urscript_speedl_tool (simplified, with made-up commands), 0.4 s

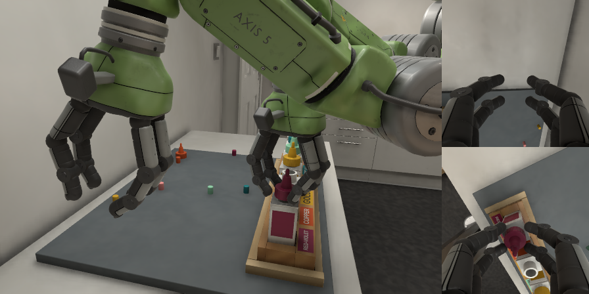R 103 208 448, 0 100 0, -80 0 60, 26, tips 18 -21 147, 18 21 146, -18 21 147, -18 -21 147. L -121 148 307, -25 97 -2, -95 -24 20, 33, tips 18 24 147, 18 -24 147, -18 -24 146, -18 24 147. Base. Camera 355, 0 31 95, 100 -2 0

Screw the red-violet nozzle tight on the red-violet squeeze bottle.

right: speedl(in_tool([0.000, -0.001, 0.002, 0.00, 0.02, -0.01]), a=5)
right: rq_move(227)
right: set_thumb([0.000, 0.020, -0.002])
right: set_index([0.000, -0.015, 0.000])
right: set_middle([0.000, -0.018, 0.000])
right: set_ring([0.000, 0.017, 0.000])
left: speedl(in_tool([0.000, 0.000, 0.000, 0.00, 0.00, 0.00]), a=5)
left: rq_move(187)
left: set_thumb([0.000, 0.000, 0.000])
left: set_index([0.000, 0.000, 0.000])
left: set_middle([0.000, 0.000, 0.000])
left: set_ring([0.000, 0.000, 0.000])
set_base([0.000, 0.000, 0.000])
